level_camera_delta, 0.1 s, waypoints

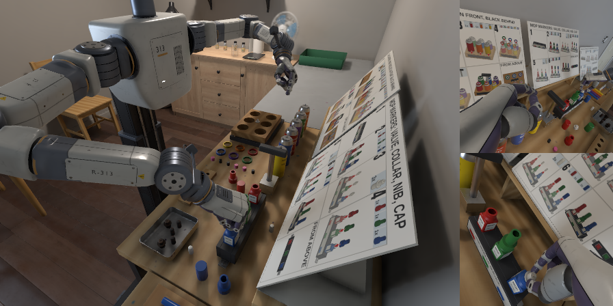R 2 482 355, 3 100 0, 100 -3 5, 3, tips 15 33 124, 16 58 126, 6 44 65, -10 42 58, -22 41 52. L 159 317 805, -56 64 -52, -68 0 74, 0, tips 33 -78 95, 28 -110 121, 5 -40 64, -9 -38 59, -22 -37 55. Base. Camera 601, 0 60 80, 100 1 0

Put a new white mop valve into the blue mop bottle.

R500502500500500500498t501508498i501493498m500500500r500499501l501499501 L500500500500498499500t500500500i500499499m500500500r500500499l500500500 B500501500
